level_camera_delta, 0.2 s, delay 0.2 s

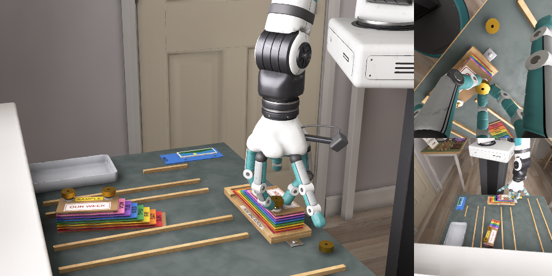R 118 434 895, 0 100 1, -98 0 -20, 18, tips 0 -17 145, 107 -35 134, 10 14 146, -11 13 146, -109 -36 133. Base. Camera 1264, 0 34 94, 100 0 0

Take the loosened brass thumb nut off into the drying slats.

R500500500500405500485t500510495i494502505m493490494r508492494l509503508 B500500500
